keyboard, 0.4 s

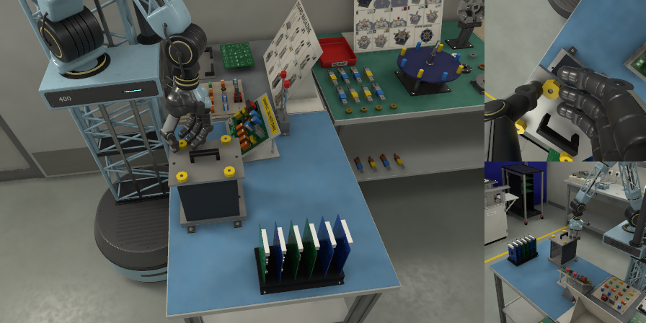R -180 700 712, -12 99 -11, 74 17 65, 22, tips 0 -45 178, 30 -2 168, 0 0 170, -30 -2 169. Base. Camera 928, -3 75 66, 100 4 0

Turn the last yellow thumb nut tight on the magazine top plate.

> d4 s5 e12 x15
